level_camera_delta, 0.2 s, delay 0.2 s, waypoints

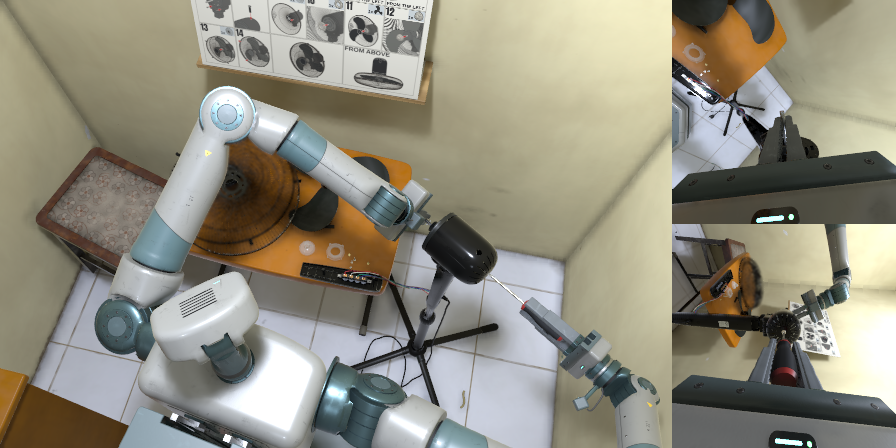R 376 1264 408, -69 3 73, 4 -100 8, 30. L 163 1278 635, 39 86 32, 62 -50 61, 7. Base. Camera 2259, -3 90 44, 100 3 0

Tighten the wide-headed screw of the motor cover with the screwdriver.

R498500502493499506470 L500500499500500500493 B499500500
